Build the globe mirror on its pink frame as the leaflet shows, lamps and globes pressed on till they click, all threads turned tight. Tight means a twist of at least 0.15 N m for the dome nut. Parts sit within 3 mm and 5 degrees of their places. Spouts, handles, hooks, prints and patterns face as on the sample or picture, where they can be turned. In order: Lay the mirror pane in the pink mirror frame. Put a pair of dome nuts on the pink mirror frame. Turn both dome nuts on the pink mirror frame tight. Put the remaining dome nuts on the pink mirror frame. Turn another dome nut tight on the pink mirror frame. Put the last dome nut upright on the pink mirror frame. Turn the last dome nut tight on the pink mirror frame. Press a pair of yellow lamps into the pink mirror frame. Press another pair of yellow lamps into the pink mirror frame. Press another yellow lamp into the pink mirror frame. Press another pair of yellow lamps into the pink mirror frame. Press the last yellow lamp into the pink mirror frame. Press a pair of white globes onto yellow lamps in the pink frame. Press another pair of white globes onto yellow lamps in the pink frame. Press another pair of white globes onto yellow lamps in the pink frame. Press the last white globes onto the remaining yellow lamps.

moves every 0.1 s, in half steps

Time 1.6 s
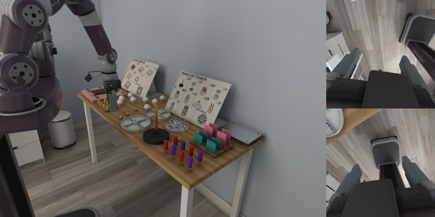C524 R443592472500600500537500407094e422476440 L327571567499600500537500407094e346465521

R499498498 L499498498
E491500
E469501
E438501
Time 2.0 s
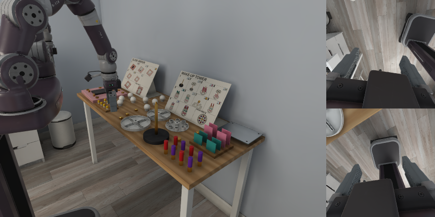C524 R443592472500600500537500407094e422476440 L327571567499600500537500407094e346465521

E404502
R501500497 E375503
L501498497 E357504
E350504
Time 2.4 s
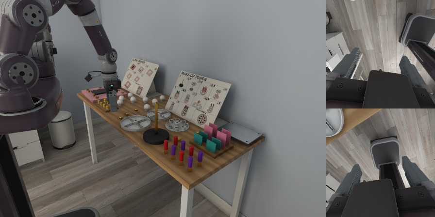C524 R443592472500600500537500407094e422476440 L327571567499600500537500407094e346465521

E357503
E376503
E405502
E441501
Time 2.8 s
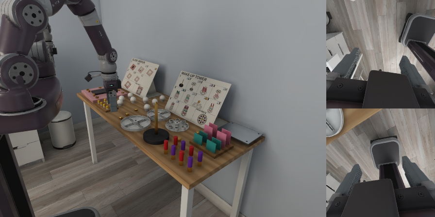C524 R443592472500600500537500407094e422476440 L327571567499600500537500407094e346465521

hold
hold
hold
hold
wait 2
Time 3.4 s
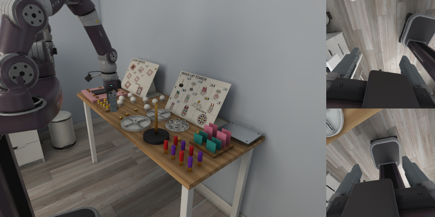C524 R443592472500600500537500407094e422476440 L327571567499600500537500407094e346465521

R502498502500494500486 L523502495502494498486
R503498506502488500500 L551506492504486497500
R507500511502482498500 L578510488509478495500
R510500515502478498500 L595514486509472495500
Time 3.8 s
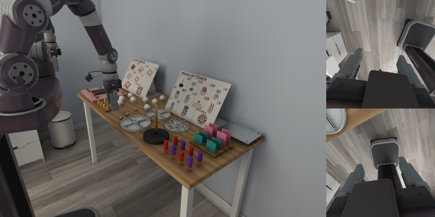C524 R443592473500600501542500409080e422477440 L334572567501600502543501410080e349464519

R510498519502472498500 L605516485509468493500
R509498521502468500500 L609516486511468491500
R511498526502466498500 L611516484511468491500
R513498526504464499500 L611516484511468491500
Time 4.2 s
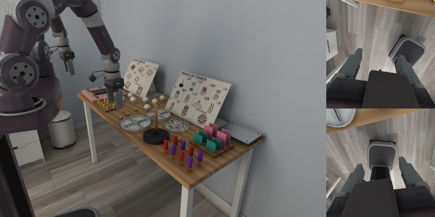C524 R446592478501600502563501422080e423478442 L359576564503599511565506424080e359463517

R513498524504464499500 L609516484511468491500
R513498524504464499500 L609516486511470491500
R511498524502466498500 L607514486509470491500
R511498526502466498500 L607514486509470491500
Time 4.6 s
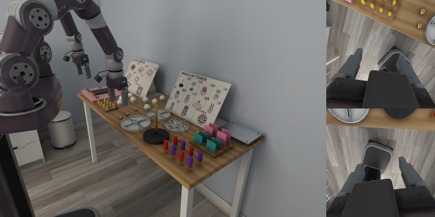C524 R448592484501600504581502441080e424481444 L382580562504598520581508441080e369463516

R511498526504464499500 L607516486511470491500
R511498526504464499500 L611516482511468491500
R511496524504464497500 L611516482511468491500
R509498523502464498500 L609516484511468491500
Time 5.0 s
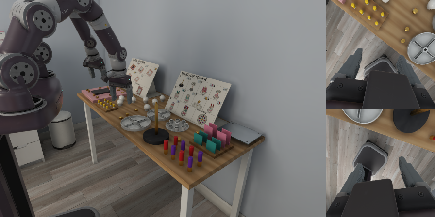C524 R451592490501600507594501465080e425483446 L404584559503596528592508462080e380470512

R509498525502464498500 L607516484511470491500
R511498526504466499500 L607516486511470491500
R511496524504468499500 L607516486511470491500
R510498519502470498500 L607516484511468491500
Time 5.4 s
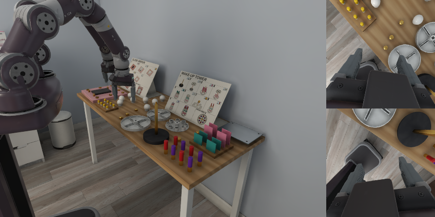C524 R453592495500600509599501490080e426486449 L427588557500593536599506484080e392480508

R506498515502474498500 L603514485509470491500
R504498513502480498500 L597512486509472491500
R503496510502484498500 L576510488509478493500
R503496508502488500500 L556506491507484495500
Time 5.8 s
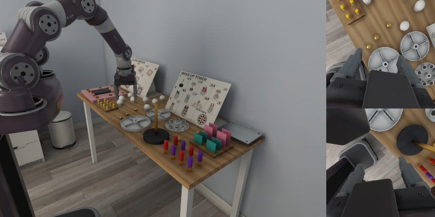C524 R455592499500600509600500506080e427487450 L446591554496591542600502505080e405489507

R500498502502494500500 L529502494
hold
L500498498500500498500
hold
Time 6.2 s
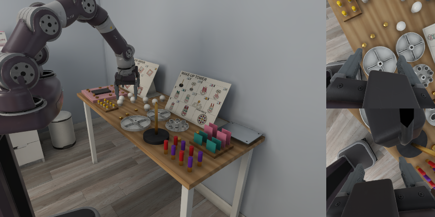C524 R455592499499599510600500509080e427488450 L450591554496590543600500509080e408491506

hold
hold
L498496498
R499496496
hold
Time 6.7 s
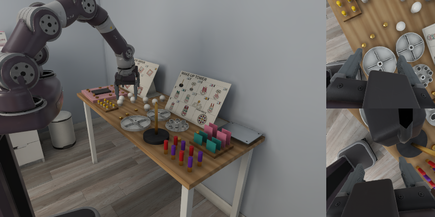C524 R455592499499599510600500508080e427487450 L450591554496590543600500509080e408491506

hold
hold
hold
B501498500
B504493500
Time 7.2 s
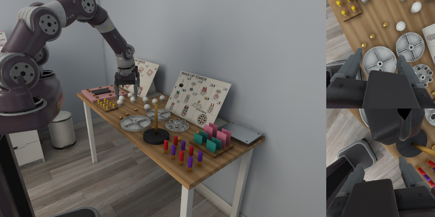C524 R455592499499599510600500508080e428487450 L451591554496590543600500509080e408491506

B507488500
B511482500
R503500494 B514477500
B517472500
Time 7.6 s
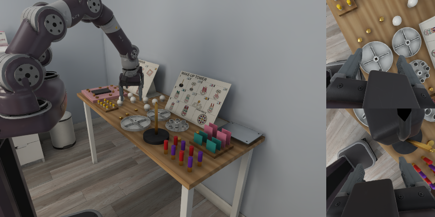C524 R463592493499599510600500508080e434487444 L458591548496590543600500509080e415491501

B519468500
B522463500
B525458500
L499496496 B528454500
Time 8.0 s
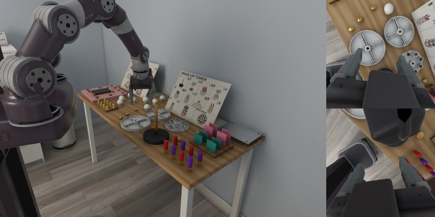C524 R478592482499599510600500509080e448487434 L473591537496590543600500509080e429491490

B530451500
L501498496 B532447500
B533444500
B535441500
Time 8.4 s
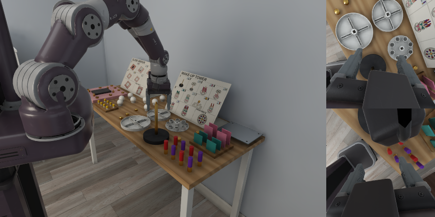C524 R499592465499599510600500509080e469487418 L494591520496590543600500509080e449491475

B536440500
B538438501
B538437501
B539435500
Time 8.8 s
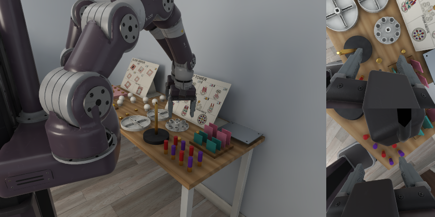C524 R520592449499599510600500509080e493487400 L516591504496590543600500509080e473491456

B539434500
B539435500
B539435500
B539436500
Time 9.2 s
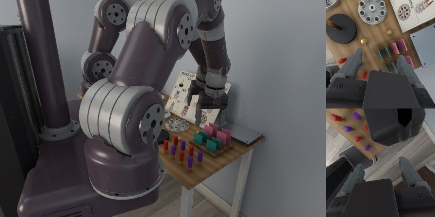C524 R546592430499599510600500509080e518487380 L541591485496590543600500509080e498491437

B538437500
B536440500
B535442500
B534444500
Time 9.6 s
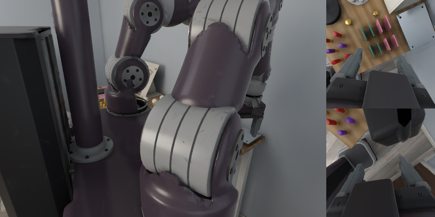C524 R573592409499599510600500509080e542487362 L568591464496590543600500509080e522491419

B532447500
B529450500
B527454500
B525458500
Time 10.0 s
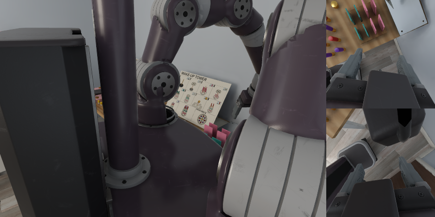C524 R592592394499599510600500509080e562487347 L587591449496590543600500509080e542491403

B523463500
B520468500
B517472501
B514477500
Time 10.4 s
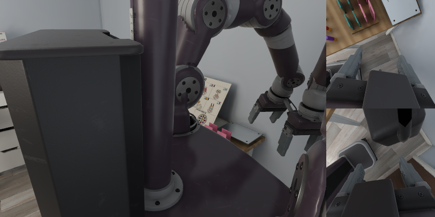C524 R605592385499599510600500509080e575487337 L599591440496590543600500509080e555491393

B511482500
B507488500
B504493500
B503497501
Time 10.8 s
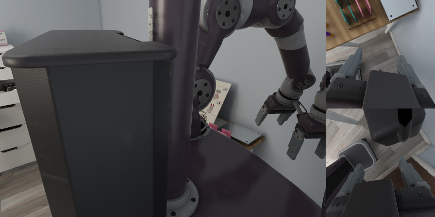C524 R609592382499599510600500509080e581487333 L604591437496590543600500509080e561491389

B506499505
B514499512
B523499519
B532498526
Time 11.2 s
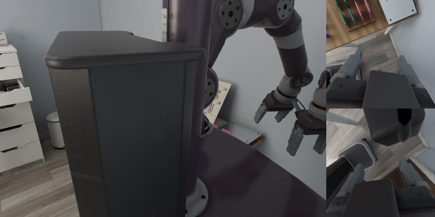C524 R612591388499599510599500513080e586488337 L605591443495590543599500513080e564491392

B539498533
B545498539
B551498543
B557498547
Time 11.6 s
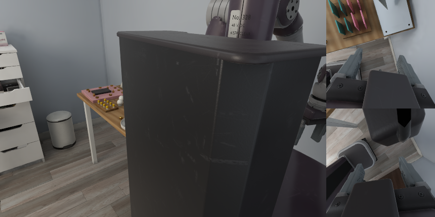C524 R622592406498599510597500524080e600488350 L608591459489590542597500524080e573491403

B561499551
B563499553
B564498554
B565498554
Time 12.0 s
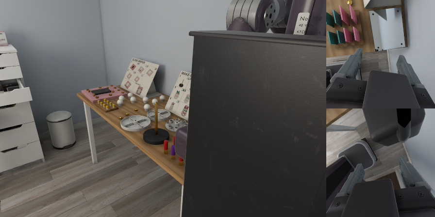C524 R631592428496599509593500537080e619488373 L610591479484590540593500537080e583491421

B565499554
B563499553
B560498551
B555498547
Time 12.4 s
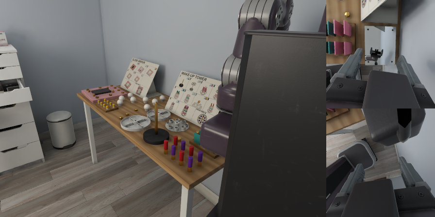C524 R638592458494599509585500553080e633487398 L608591505477590537585500553080e591491440

B550498542
B544498537
B537498531
B529499525
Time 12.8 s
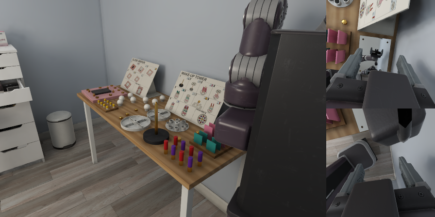C524 R639592476494599508579500561080e641487417 L605591519473590534579500561080e594491454

B521499518
B513499510
hold
hold
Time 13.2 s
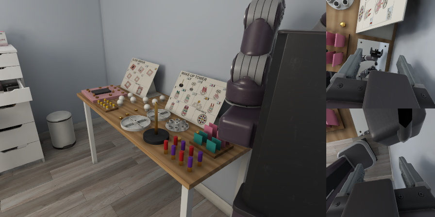C524 R639592480493599508577500563080e644487424 L604591523472590533577500563080e595490459

hold
hold
hold
hold
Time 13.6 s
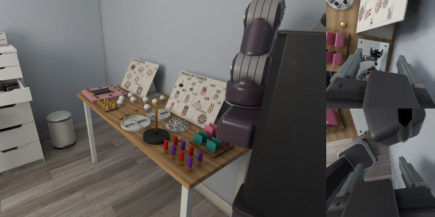C524 R639592480494599508577500563080e644487424 L604591523472590534577500563080e596491459

R500502497 L500502497
R498512496e500514500 L500510494e500514500
R500526494e500530500 L500524497e500530500
R501540496e501542501 L500538497e501542501
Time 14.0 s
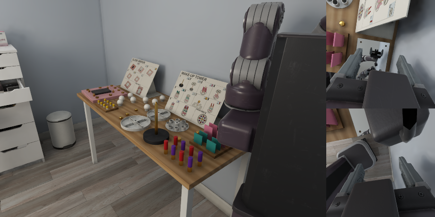C524 R639595480494599508577500563080e644490424 L604594522473590534577500563080e596494459

R501546499e502546504 L501548499e502548504
R501548499e502548504 L500550497e502548504
R501546499e500548503 L500546497e501546501
R500542497e500546500 L500540497e500544500
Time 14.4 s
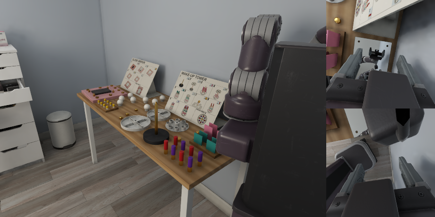C524 R639607480494599508577500563080e644500424 L604606523472590533577500563080e596504460

R500542497e500546500 L500542497e501546501
R500542497e500546500 L500542497e501546501
R500542497e501544501 L501540499e500544500
R500540497e500542500 L501538499e500542500
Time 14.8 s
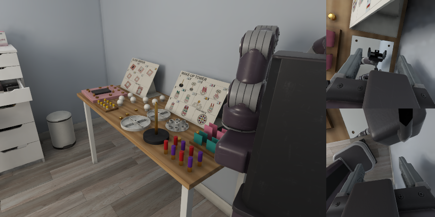C524 R639616480493599508577500563080e644510424 L604615523472590534577500563080e596513460

R500540497e501544501 L500540497e501544501
R501540499e501544501 L500540497e500544500
R501540499e501544501 L500540497e500544500
R500540497e500542500 L501538499e500542500
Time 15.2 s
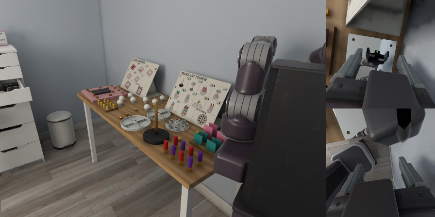C524 R639625480493599508577500563080e644519424 L604624523472590533577500563080e596522460

R500534497e501538499 L501534499e500538500
R500526497e501534496 L501526496e500534497
R501512499e501522496 L501514496e500520497
L500502497
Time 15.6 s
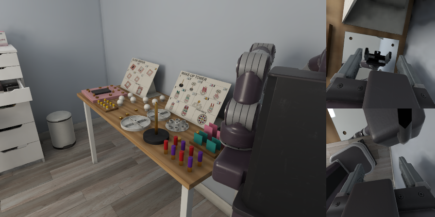C524 R639629480494599508577500563080e644525424 L604629522473590534577500563080e596529459

hold
R500500497
hold
hold
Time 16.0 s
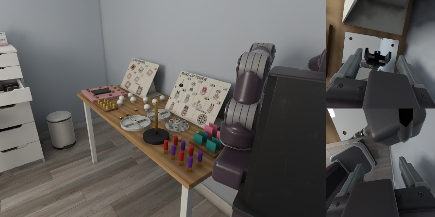C524 R639630480494599508577500563080e644525424 L604629523472590534577500563080e596529459

R493506505 L490504505
R481516515 L475512516
R472526526500498500500 L462522525500498500500
R466532532 L455526532
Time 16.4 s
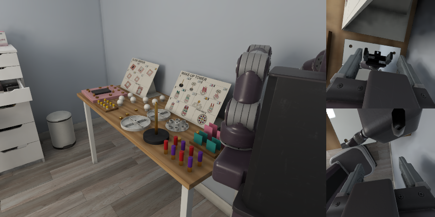C524 R635634484494600507577500564080e642530426 L598633527472590533577500564080e594531462

R470536527 L455528532501498501500
R476538518 L461528529
R485538511 L470530522503498500500
R495534503 L481532515
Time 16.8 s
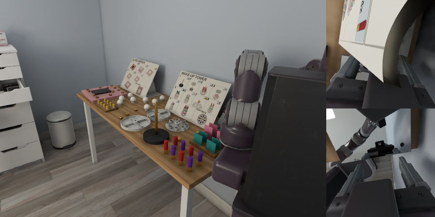C524 R630642488494600507577500564080e639538431 L590639533472590533576500565080e590536467

R500530500 L489530512
R501524499 L492524509500500500500
R500516497 L495514503
hold
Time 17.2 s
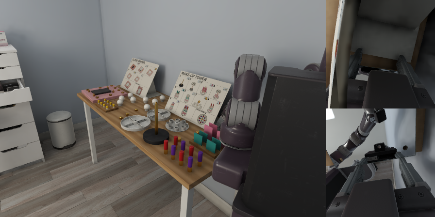C524 R630646488493600508577500564080e638542433 L589644534472590533576500565080e590541470

hold
hold
L501498499
R499500499 L503498497
R497500500 L504498493
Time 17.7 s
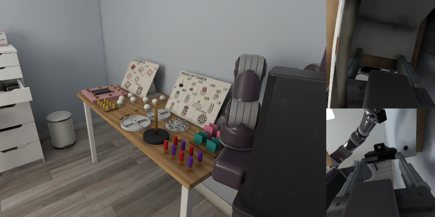C524 R630647488493599508577500564080e638542433 L589644534472590533576500565080e590541470

R495498503 L505498491
R495496503 L507498493
R495498503 L507498493
R495498506 L505498491
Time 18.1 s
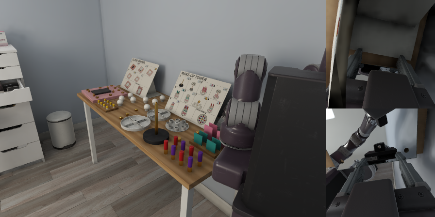C524 R629647489494600507577500564080e638543433 L590644534472590534576500565080e590541470

L506498490
R495498506503500500500
L505500491
hold
hold
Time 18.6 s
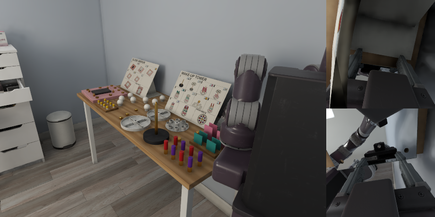C524 R629647489494600507577500564080e638543433 L590644534471590534577500564080e591541469

R496496504 L508500488497498497500
R499496501 L509500484494498495500
R504496493 L514502475488498489500
R506494484 L518504468481498486500
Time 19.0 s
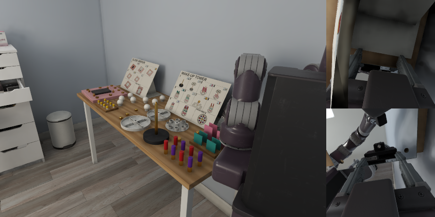C524 R630647488494600507577500564080e638542433 L591644532474592531577500564080e590540470

R509494478 L522504460476498482500
R511494475 L523506456473498479500
R514494475 L524506455472498478500
R514494475 L526506453472498478500
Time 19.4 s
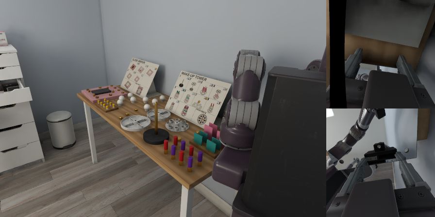C524 R633647482494600507577500564080e640538430 L594645526487598515577500564080e588537472

R514494475 L526504456473498479500
R514494475 L524504455473498479500
R511494478 L523504459476498482500
R508494485 L519502463479498484500
